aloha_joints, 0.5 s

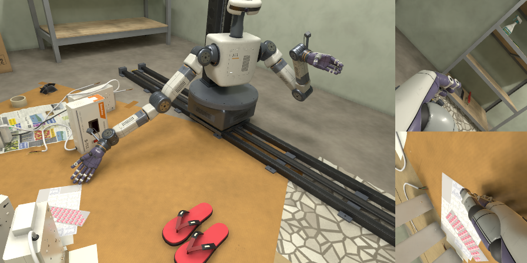R joints 8 44 73 25 86 -24 60, 292 -936 112, 78 -59 20, -13 -46 -88, 29, tips 56 104 74, 27 141 100, 7 154 100, -18 142 101, -40 123 85. L joints 43 31 -15 141 8 -89 119, 539 198 589, 81 -58 -7, -58 -81 -4, 96, tips 15 12 123, 21 -106 124, 4 -106 125, -13 -107 122, -28 -104 102. Torso joints 17. Base. Camera 1344 -900 962, -74 40 -55, 44 90 7
[0.744, 0.544, -0.259, 2.461, 0.148, -1.555, 2.069, 1.00, 0.015, 0.012, 0.123, 0.021, -0.106, 0.124, 0.004, -0.106, 0.125, -0.013, -0.107, 0.122, -0.028, -0.104, 0.102, 0.143, 0.769, 1.281, 0.434, 1.499, -0.419, 1.051, 0.30, 0.056, 0.104, 0.074, 0.027, 0.141, 0.100, 0.007, 0.154, 0.100, -0.018, 0.142, 0.101, -0.040, 0.123, 0.085, 0.017, 0.000, 0.000, 0.000]

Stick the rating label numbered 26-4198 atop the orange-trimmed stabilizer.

[0.747, 0.542, -0.262, 2.460, 0.147, -1.557, 2.068, 1.00, 0.015, 0.012, 0.123, 0.021, -0.106, 0.124, 0.004, -0.106, 0.125, -0.013, -0.107, 0.122, -0.028, -0.104, 0.102, 0.152, 0.774, 1.294, 0.410, 1.514, -0.423, 1.013, 0.32, 0.056, 0.104, 0.074, 0.027, 0.144, 0.096, 0.003, 0.156, 0.099, -0.018, 0.146, 0.096, -0.040, 0.123, 0.085, 0.016, 0.000, 0.000, 0.000]
